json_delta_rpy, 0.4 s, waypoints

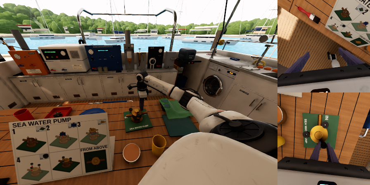R 496 -472 106, 0 0 -100, 79 -61 0, 26. L 469 260 309, 0 0 -100, 0 -100 0, 128. Base. Head -46 33. Camera 133 -64 596, 58 -61 -54, -72 -69 0

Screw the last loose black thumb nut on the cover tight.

{"right": {"position": {"x": -2.5, "y": 0.2, "z": 0.0}, "rotation": {"roll": 0.0, "pitch": 0.1, "yaw": -6.5}, "grip": 0.00}, "left": {"position": {"x": -0.4, "y": 0.0, "z": 0.3}}}
